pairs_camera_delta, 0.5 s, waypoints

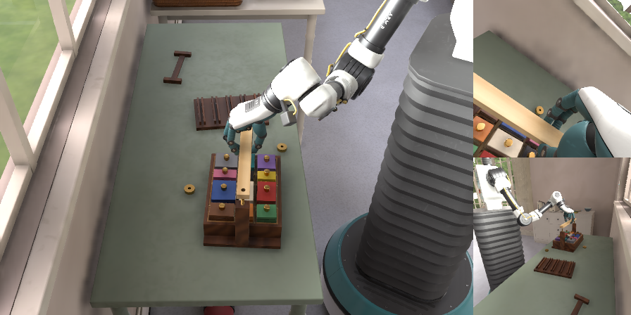R 19 -22 1215, -2 71 70, -100 -5 2, 23, tips 15 26 124, 24 64 126, 6 64 126, -10 43 56, -22 42 50. Base. Camera 1030, 0 -71 -70

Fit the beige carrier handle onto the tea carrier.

position x=-1 y=+9 z=+8 rotation rx=+0.0 ry=-0.3 rz=+0.3 grip=-15 thumb thumb_x=+1 thumb_y=+13 thumb_z=-3 index index_x=-1 index_y=-7 index_z=-2 middle middle_x=+0 middle_y=-7 middle_z=-2 ring ring_x=+0 ring_y=+0 ring_z=+0 little little_x=+1 little_y=-1 little_z=+1 | base forward=+0 left=+0 turn_left=+0.0
